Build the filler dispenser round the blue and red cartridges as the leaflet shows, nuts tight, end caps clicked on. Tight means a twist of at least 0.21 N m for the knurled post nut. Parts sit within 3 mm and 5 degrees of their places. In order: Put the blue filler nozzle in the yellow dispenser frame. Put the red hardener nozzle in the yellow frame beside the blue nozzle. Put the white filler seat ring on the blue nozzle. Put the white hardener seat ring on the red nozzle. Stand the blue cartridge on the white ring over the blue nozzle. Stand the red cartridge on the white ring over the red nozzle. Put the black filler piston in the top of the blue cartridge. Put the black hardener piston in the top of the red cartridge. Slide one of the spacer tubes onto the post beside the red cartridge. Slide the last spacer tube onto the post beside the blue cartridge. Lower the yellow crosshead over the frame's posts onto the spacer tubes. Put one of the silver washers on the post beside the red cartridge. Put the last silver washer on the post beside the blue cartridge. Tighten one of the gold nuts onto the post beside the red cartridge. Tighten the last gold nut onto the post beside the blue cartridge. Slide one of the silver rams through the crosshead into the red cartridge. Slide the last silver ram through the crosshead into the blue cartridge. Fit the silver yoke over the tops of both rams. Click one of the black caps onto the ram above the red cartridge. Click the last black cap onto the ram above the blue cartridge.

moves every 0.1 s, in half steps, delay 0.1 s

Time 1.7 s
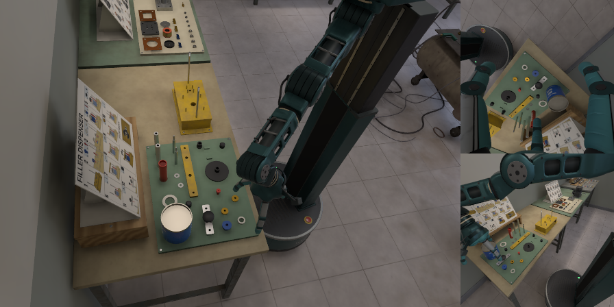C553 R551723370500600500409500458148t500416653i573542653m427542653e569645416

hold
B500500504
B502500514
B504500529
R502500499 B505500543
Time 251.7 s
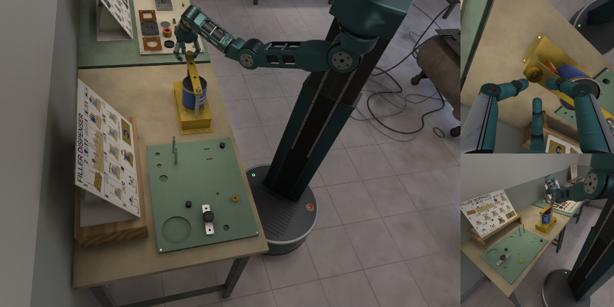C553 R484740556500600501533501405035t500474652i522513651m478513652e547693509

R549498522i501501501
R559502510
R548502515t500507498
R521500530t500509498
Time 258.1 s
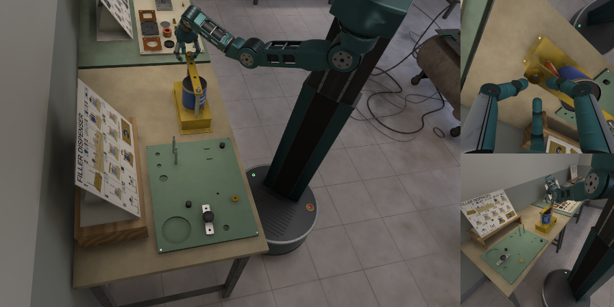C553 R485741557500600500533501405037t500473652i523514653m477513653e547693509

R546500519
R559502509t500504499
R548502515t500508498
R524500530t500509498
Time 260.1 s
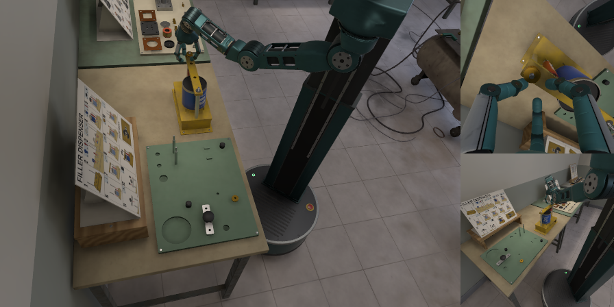C553 R485741557500600501533501406035t500474652i521512652m477513653e548695509

R520502541
R516502537500488497500t500499501i501501500
R511500520500464500500
R504498507500444500500
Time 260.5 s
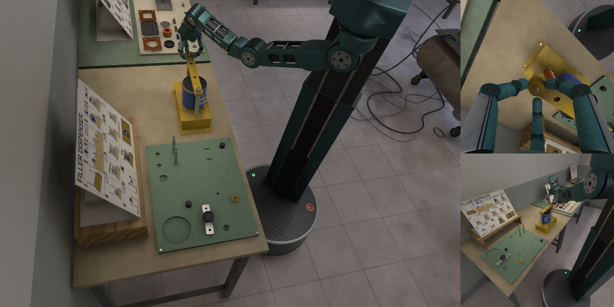C553 R488741563500600500539500408036t500474652i522513653m477513653e550694512

R497500497500438500500
R496500496500452500500
R497500497
hold
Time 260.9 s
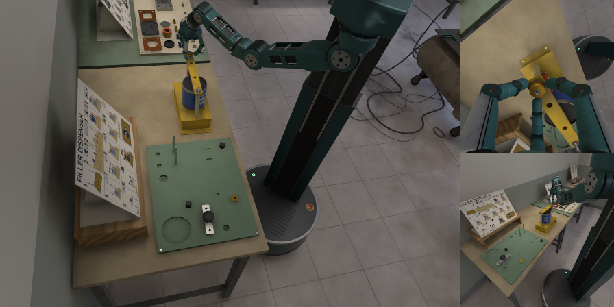C553 R487741563500600500570500428036t500474653i523513653m477513653e553698514

hold
Rt500501500i499500500m501499500
R500500500500500500500t500506500i495497500m505497500
hold
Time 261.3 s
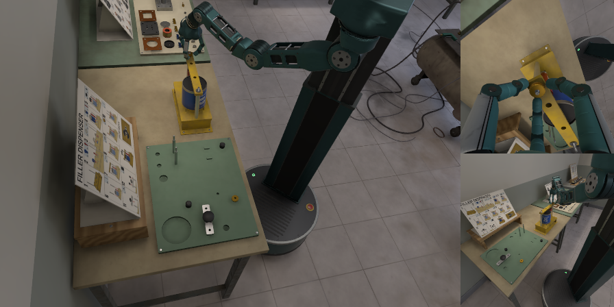C553 R488741563500600500570500428035t500474653i522513653m478513653e553698514

Rt500506500i495497500m505497500
Rt500506500i495497500m505497500
Rt500503500i500500499m505497500
Rt500506497i492496496m508496496
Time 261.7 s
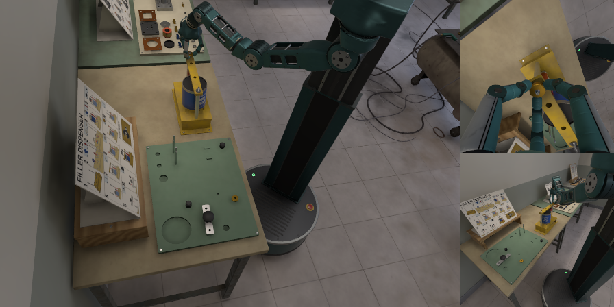C553 R488741563500600500570500429024t500481653i518511653m482510654e553698514

Rt500515492i481489489m519489488
Rt500519490i476486486m522487485
R500498500500528500500t500518491i478487487
R501498499500570500500m521488487
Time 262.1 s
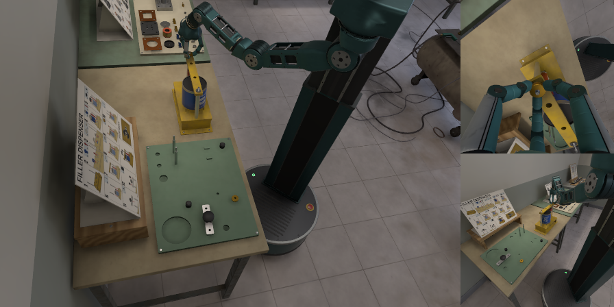C553 R488741563500600500569500428021t500482652i517510652m484509652e553698514

R500498500500598500500
R501498499500604500500t500520489i476486485m523487485
R501498499501588499500t500523487i472483481m527485481
R503498497501550499500t500524487i470482479m527484481
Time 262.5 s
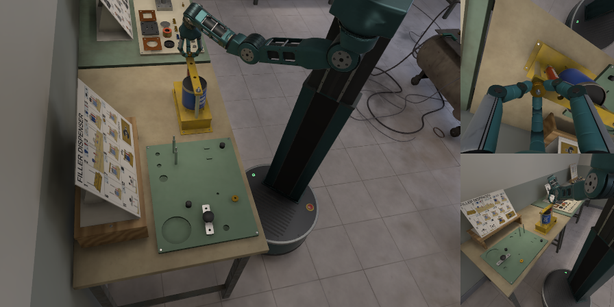C553 R487741563499600500512500401020t500482652i517510652m485508652e548691512

R504498496501518499500t500523487i470482479
hold
hold
Rt500514493i481488489m517490490
Rt500502499i496498499m503498499
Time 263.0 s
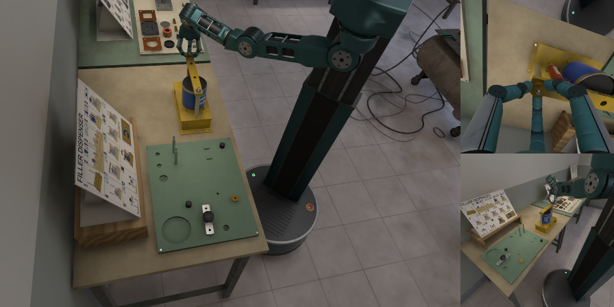C553 R487741564500600501499501400019t500483652i518510652m485508652e545684513

Rt500499500i501500500m499500500
R504498496t500499500m499501500
R503498497t500499499i501501499m499501499
Rt500499499i502501499m499501499
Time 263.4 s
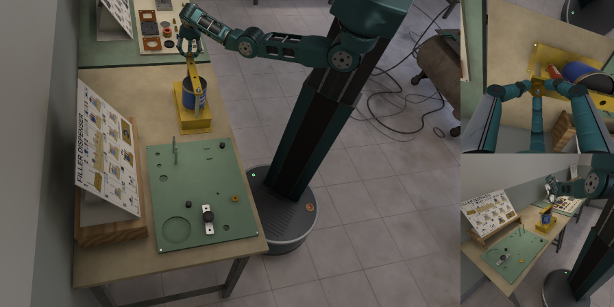C553 R487741563500600501498501400025t500479653i519511653m483510652e545684512

Rt500495499i505503500m495503500
Rt500494500i503502501m494503501
Ri502501500
Rt500499500m498501500
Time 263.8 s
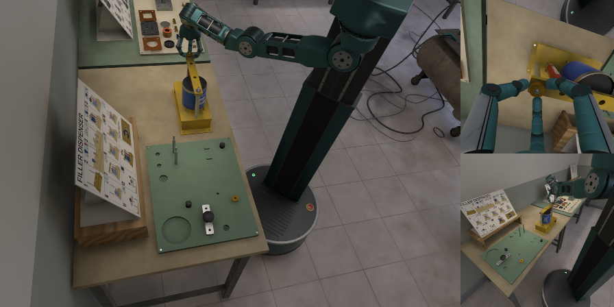C553 R488741563500600500498500400035t500474652i523513653m478512652e544684512

R500500500500488500500
R500500500500456500500
R500502500500428500500
R503502500499408501500
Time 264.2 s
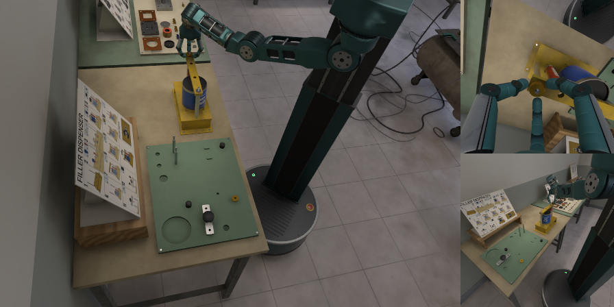C553 R487741563500600500517500401036t500474652i523513652m478513652e546688512

R503500500499396501500
R501498501501420501500
R500498503501462501500
hold
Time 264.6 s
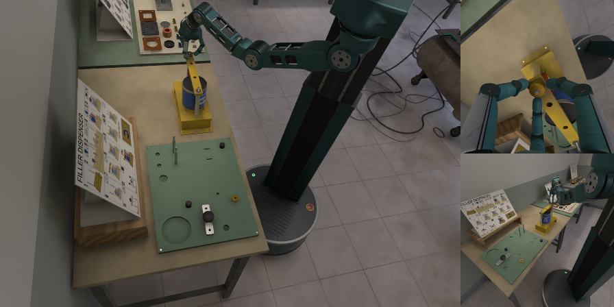C553 R488741563500600501569501428036t500474652i523513652m477513652e553698514

R500502500
hold
Rt500504500i496498500m504498500
hold
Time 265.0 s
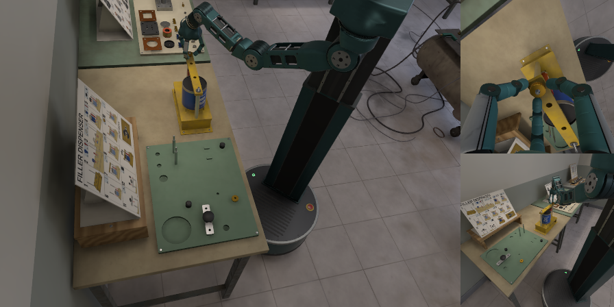C553 R487741563500600500570500429035t500474652i523513652m478513652e553698514

hold
Rt500504500i496498500m504498500
Ri496498500m504498500
Rt500504500m504498500
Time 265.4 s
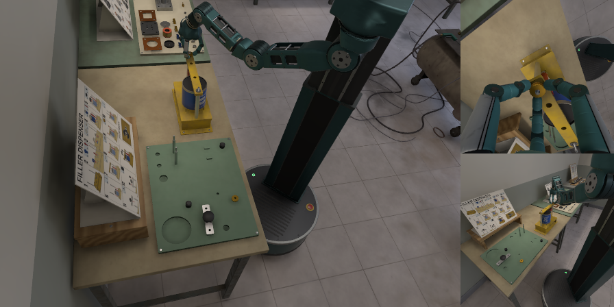C553 R488741563500600500570500428025t500479652i518511652m482510652e553698514

Rt500501500i499499500m501499500
Rt500510496i487492493m513493493
Rt500517491i478487486m522487486
Rm521488487
R501500499500530500500
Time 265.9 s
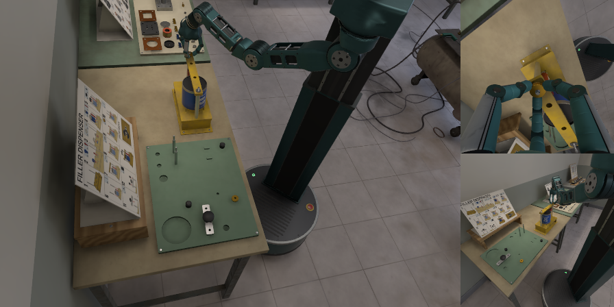C553 R488741563500600500570500428021t500481652i517510652m484509652e553698514

R501498499499574499500i478487487
R500498497499600499500t500518491i476486485m523487485
R497498497500604500500t500520489i475485483m527484481
R497498500503586500500t500523488i474485482m528484480
